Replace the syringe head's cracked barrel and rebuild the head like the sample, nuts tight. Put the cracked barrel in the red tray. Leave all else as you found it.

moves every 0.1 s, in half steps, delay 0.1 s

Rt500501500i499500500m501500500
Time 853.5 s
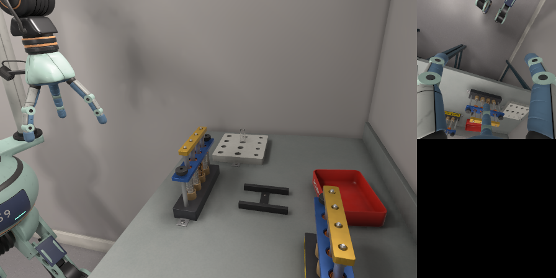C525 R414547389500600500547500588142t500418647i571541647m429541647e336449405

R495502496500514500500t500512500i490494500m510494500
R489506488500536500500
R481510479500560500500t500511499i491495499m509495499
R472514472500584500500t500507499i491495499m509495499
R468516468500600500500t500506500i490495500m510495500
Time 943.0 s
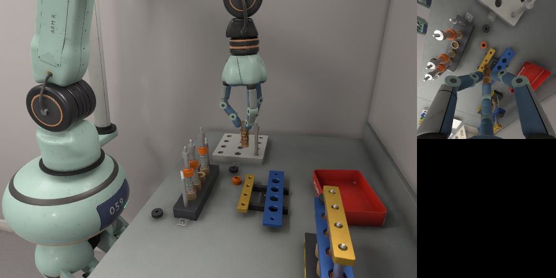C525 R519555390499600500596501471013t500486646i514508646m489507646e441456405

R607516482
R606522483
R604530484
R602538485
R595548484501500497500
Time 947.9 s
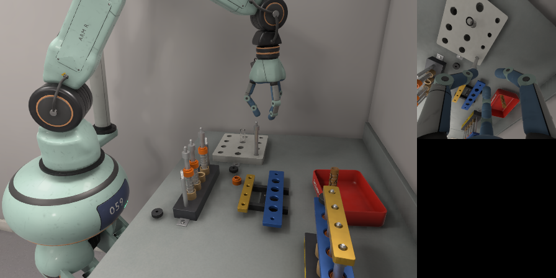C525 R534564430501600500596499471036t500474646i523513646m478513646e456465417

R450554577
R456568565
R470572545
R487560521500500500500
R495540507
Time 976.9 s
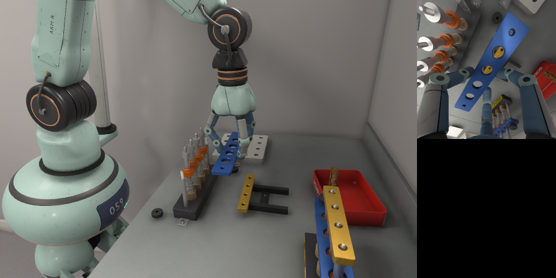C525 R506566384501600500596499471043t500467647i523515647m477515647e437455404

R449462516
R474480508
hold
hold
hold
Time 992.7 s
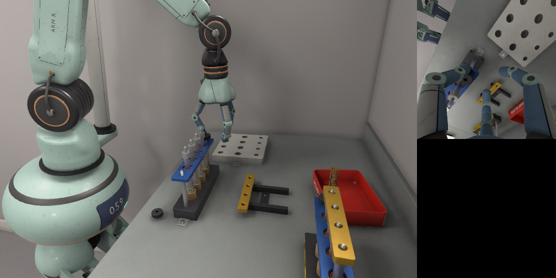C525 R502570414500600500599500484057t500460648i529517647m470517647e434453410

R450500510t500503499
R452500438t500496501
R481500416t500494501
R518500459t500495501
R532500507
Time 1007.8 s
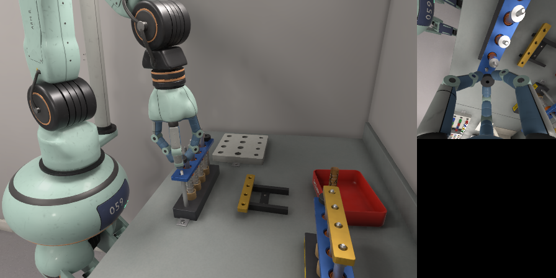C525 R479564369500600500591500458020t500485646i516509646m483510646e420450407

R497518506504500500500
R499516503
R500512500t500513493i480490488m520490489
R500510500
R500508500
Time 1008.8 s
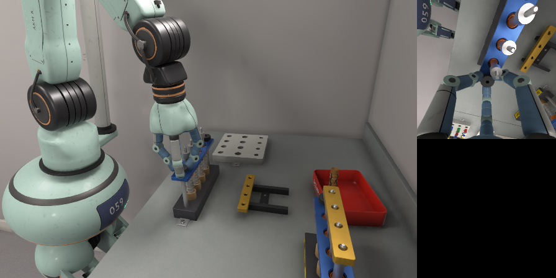C525 R478570371500600503590501457020t500484646i516510646m483510646e424451405

R501502502500562500500
R501502502500574500500
R501502502501576502500
R503502501501568502500
R501502502500542500500
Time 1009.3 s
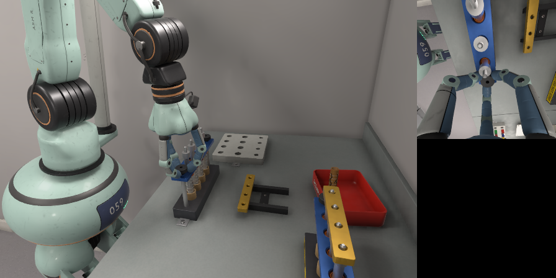C525 R479570371502600502553501415020t500484646i516509646m484510646e423450406

R501502502
R501502502500502500500
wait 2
Rt500510496i485493493m515492493
Rt500503499i495498498m505497498
Rt500499500i501500500m499500500
Rt500497500i503501500m498501500
Rt500495500i504502500m496502500
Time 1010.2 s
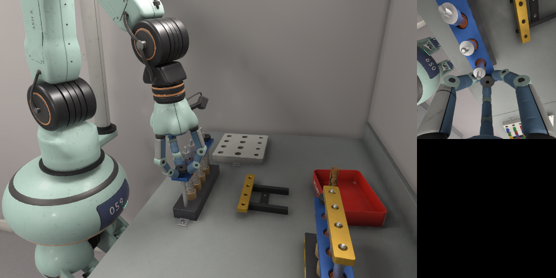C525 R479570371502600502536501407022t500484646i517510646m482511646e423450406

Rt500482500i513508500m487507500
Rt500485500i511507500m485508500
Ri508505500m491505500
Rt500497500m498501500
hold
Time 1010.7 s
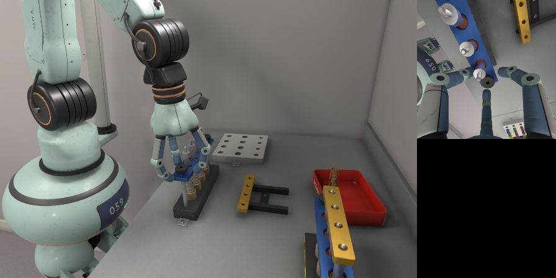C525 R479570371502600502536501407052t500467646i528517646m469518646e423450406

R500500496500494500500
R498498480498458501500m501499500
R496496465497418502500
R497496458497402502500
R501496462498406501500
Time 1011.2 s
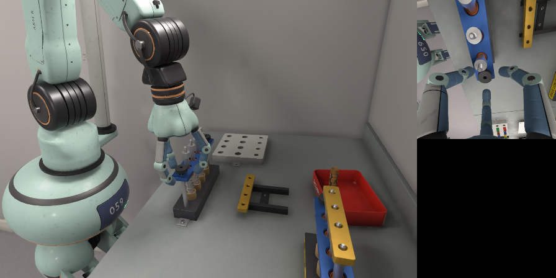C525 R478570367501600501563500422052t500466646i529517646m470517646e424451405

R520498491498440501500
R539500519
R530502529
R513502527500500500500
R514502524
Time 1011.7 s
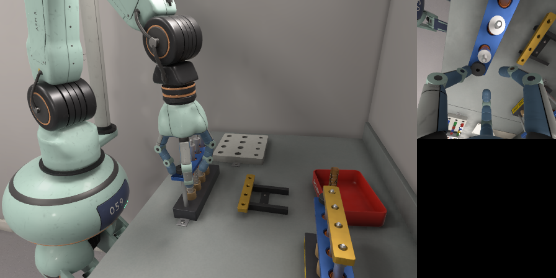C525 R483570366499600500591501458055t500461647i529517646m471517646e428452403

R516502523t500507499
R491502524t500508499
R465500516t500509499
R467500463t500504499
R489500416t500499500
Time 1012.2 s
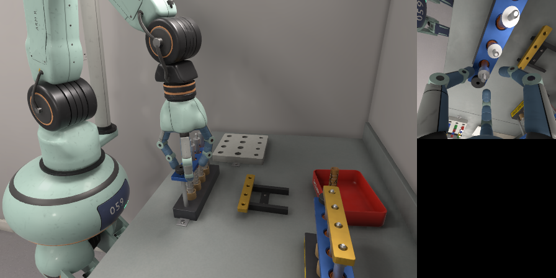C525 R481570372500600500591500458051t500468646i529517646m471517646e425451405

R519502445
R536502502
R523500531
R502498527t500499500
R501500530
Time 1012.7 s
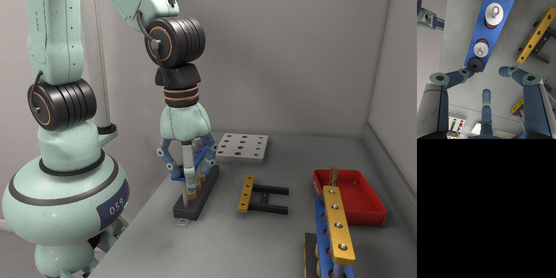C525 R484570363499600500591500459052t500466647i529517646m471517646e429452402

R508500530
R516500523t500506499
R515500519t500508499
R491500521t500509499
R466498517t500509498
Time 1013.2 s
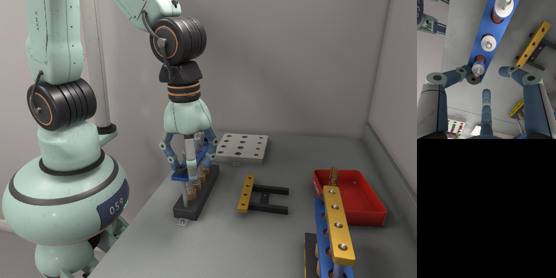C525 R485570370499600500591501458055t500461647i529517646m471517646e428452404

R467498463t500503499
R487500413t500498500
R516502444
R535502505
R523500531
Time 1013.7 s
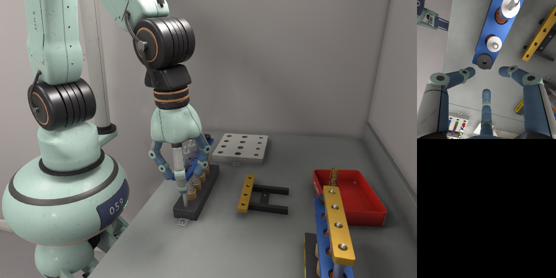C525 R482570361500600501591500458051t500467646i529517646m471517646e428452402

R502500527
R503500529
R510500529
R517500522t500506499
R514500517t500508499
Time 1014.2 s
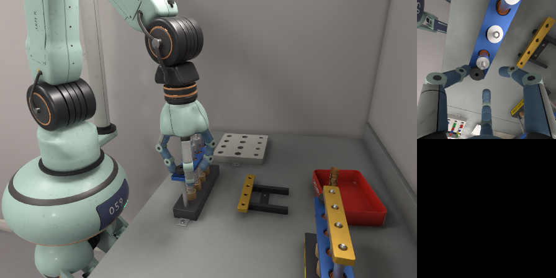C525 R484570368499600500591501458056t500460647i529517646m471517646e428452403

R491500521t500509498
R466498517t500510498
R466498464t500504499
R485500414t500498500
R516502444t500497501
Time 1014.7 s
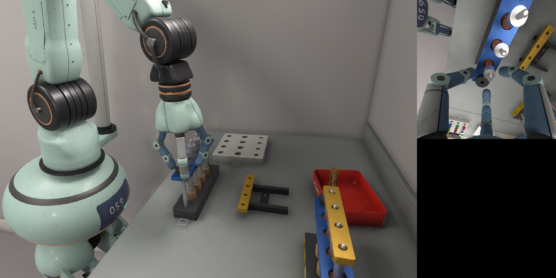C525 R480570369500600500591500458050t500470646i529517646m471517646e425451405

R536502502t500497501
R523500531
R502500527
R503500529
R510500529t500504499
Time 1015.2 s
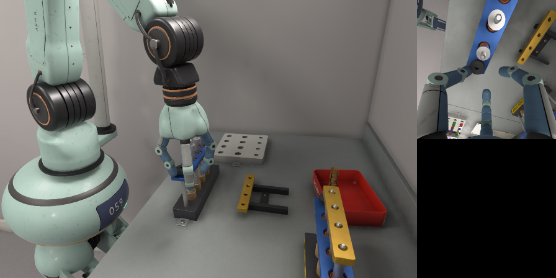C525 R483570365499600500591500459054t500462647i529517646m471517646e428452402

R516500523t500507499
R514500517t500509498
R491500521t500510498
R466498517
R466498464
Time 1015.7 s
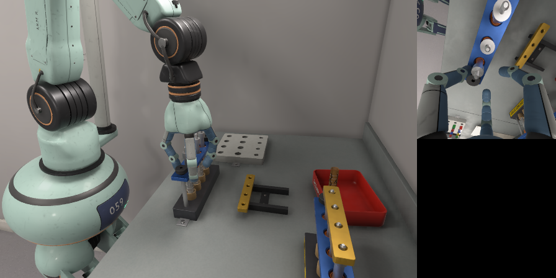C525 R484570371499600500591500458052t500466647i529517646m471517646e427451404

R485500414t500498500
R516502444t500497501
R537502504t500497501
R524500530
R502500527t500499500
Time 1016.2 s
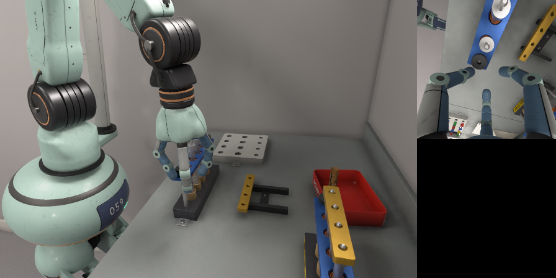C525 R484570363500600500591500458051t500467646i529517646m471517646e429452401

R501500530
R509500532
R517500525t500506499
R514500517t500508498
R491498521t500509498
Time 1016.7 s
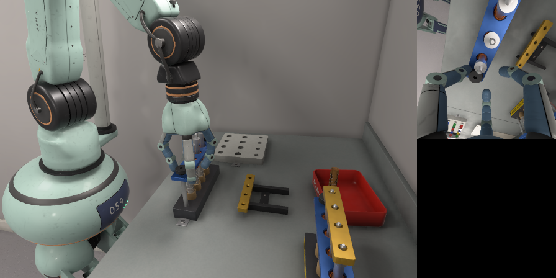C525 R485570369499600500591501458056t500461647i529517646m471517646e428452403

R467498519t500509498
R463500475t500503499
R474500432t500498501
R490502443t500497501
R499502478
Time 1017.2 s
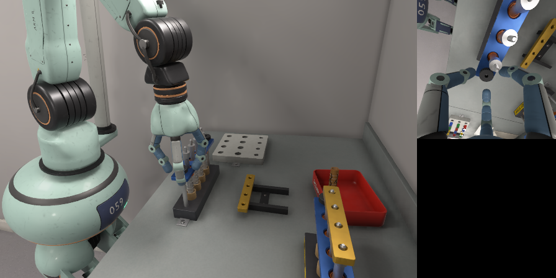C525 R479570365500600500591500458050t500469646i529517646m471517646e425451404

hold
hold
hold
R525500504
R545500511
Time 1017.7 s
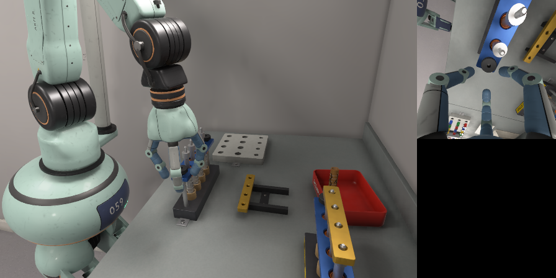C525 R479570363500600500591500458052t500467646i529517646m471517646e426451403

R531500517
R504500519t500501500
R502500527
R507500528t500506499
R516500523
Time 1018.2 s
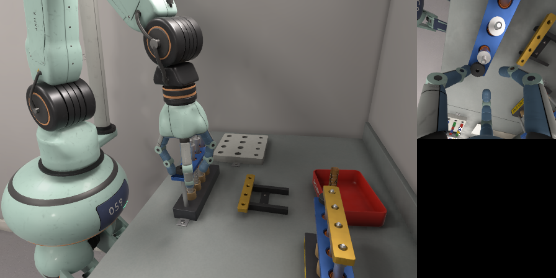C525 R483570366499600500591501459056t500461648i529517646m471517646e428452403

R515500519t500509498
R491500521t500510498
R466500517t500510498
R466500464t500505499
R485500414t500498500
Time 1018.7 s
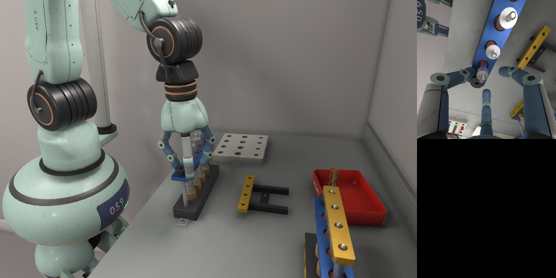C525 R482570372500600500591500458050t500469646i529517646m471517646e425451405

R515500443t500496501
R536500502t500496501
R523500531
R502500527
R501500530
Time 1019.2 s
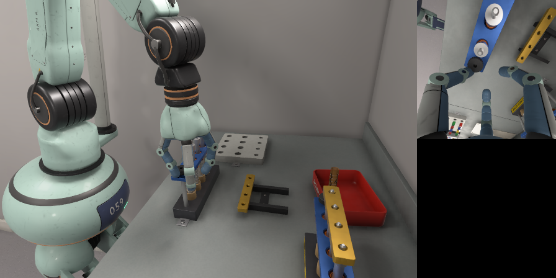C525 R484570363499600500591501459053t500465647i529517646m471517646e429452402

R508500530
R517500522t500506499
R515500519t500508498
R491500521t500509498
R466500517t500509498
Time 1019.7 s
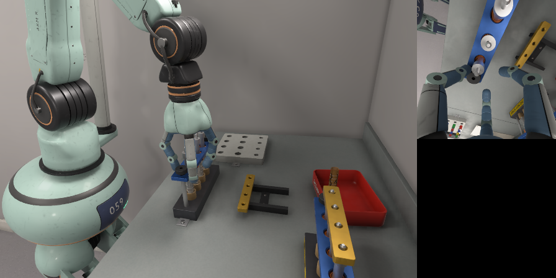C525 R485570370499600500591501458055t500461647i529517646m471517646e428452403

R466500464t500504499
R485500414t500499500
R517500442t500497501
R536500502
R523500531
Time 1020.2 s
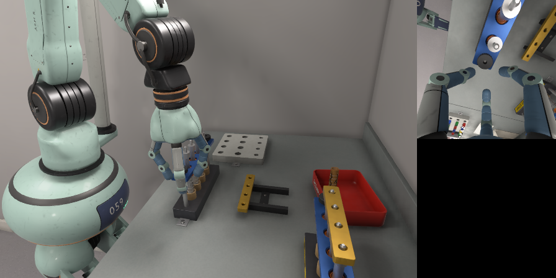C525 R481570361500600501591500458051t500468646i529517646m471517646e428452402

R502500527
R503500529
R510500529
R516500523t500506499
R515500519t500508498
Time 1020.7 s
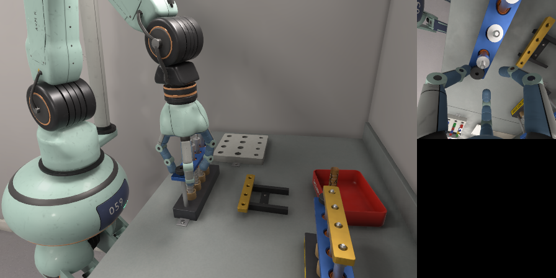C525 R484570368499600500591501459056t500460648i529517646m471517646e428452403

R491500521t500509498
R467500519t500510498
R466500464t500504499
R485500414t500499500
R516502444t500497501
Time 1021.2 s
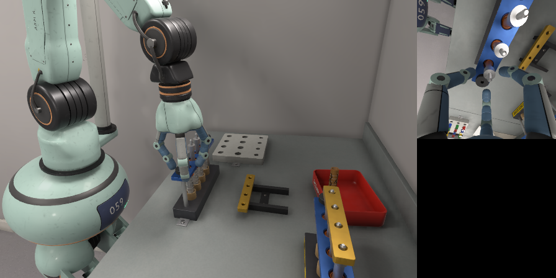C525 R480570369500600500591500458050t500470646i529517646m471517646e425451405

R536502502t500497501
R524498530
R502498527
R501500530
R508500530t500504499
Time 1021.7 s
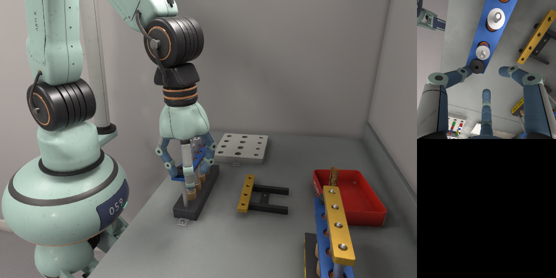C525 R483570364499600500591500459054t500463647i529517646m471517646e428452402

R517500522t500506499
R514500517t500508498
R491500521t500509498
R465500520t500510498
R463500475t500504499
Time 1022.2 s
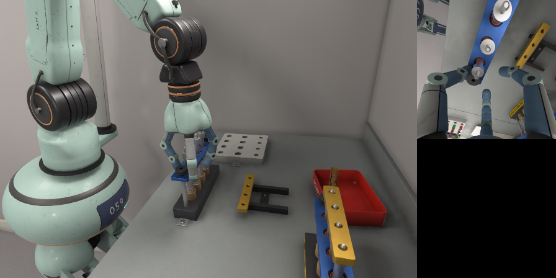C525 R484570371500600500591500458052t500465646i529517646m471517646e427451404

R476500431t500499500
R489500442t500497501
R498500480t500497501
hold
hold
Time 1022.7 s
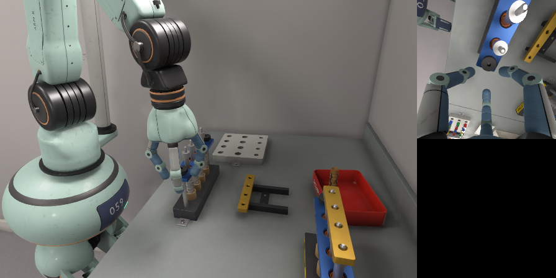C525 R479570362500600500591500458051t500467646i529517646m471517646e426451403

R525500504
R545500511
R531500517
R505500520
R502500527
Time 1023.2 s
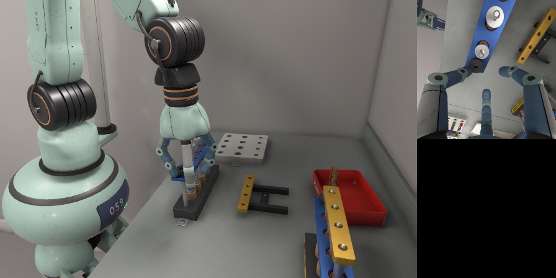C525 R484570364499600500591501458054t500462647i529517646m471517646e429452402

R507502528t500506499
R516500523
R515500519t500509498
R491500521t500510498
R464500518t500510498
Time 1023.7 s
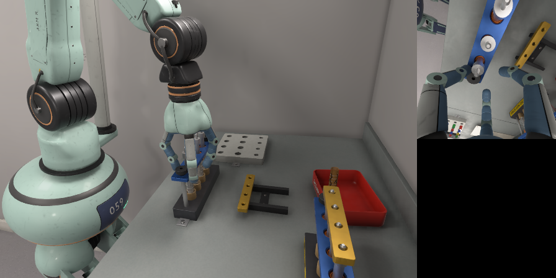C525 R485570370499600500591501458055t500462647i529517646m471517646e428452403

R459500473t500504499
R473500430t500498500
R510500453t500496501
R538500501
R531500526t500498501
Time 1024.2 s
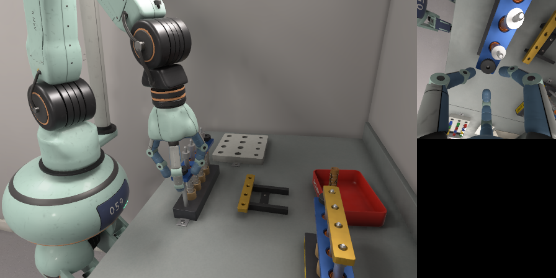C525 R480570363500600501591500458051t500468646i529517646m471517646e427452403

R513500527
R514500524t500505499
R516500523t500507498
R491500524t500508498
R463500517t500509498
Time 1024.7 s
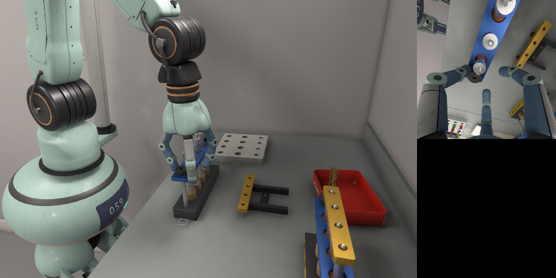C525 R485570370499600500591501458055t500461647i529517646m471517646e428452403

R459500473t500504499
R478500434t500499500
R514502457t500497501
R539502503
R531500526
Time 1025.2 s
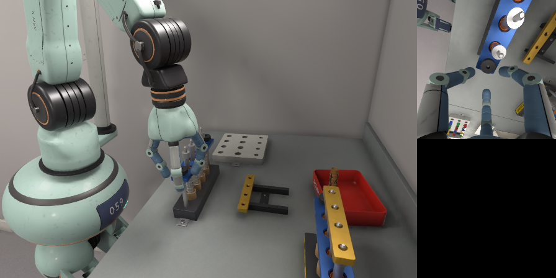C525 R480570363500600501591500458051t500467646i529517646m471517646e427452403

R513498527
R515500526t500505499
R515500521t500507499
R491500524t500508498
R464500518t500509498
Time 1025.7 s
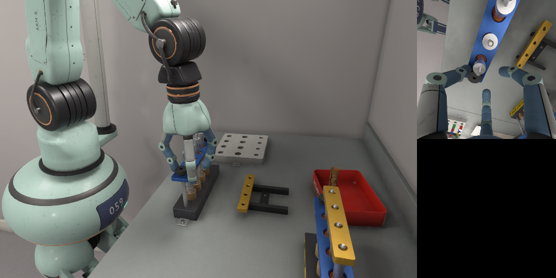C525 R485570370499600500591501458056t500461648i529517646m471517646e428452403

R460500475t500504499
R477500432t500499500
R513500455t500498501
R540500505t500498501
R532500528
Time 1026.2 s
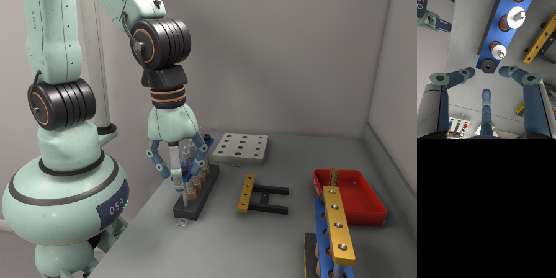C525 R480570363500600501591500458051t500467646i529517646m471517646e427452403

R513500527
R514500524
R515500521t500507498
R491500524t500508498
R464500518t500509498
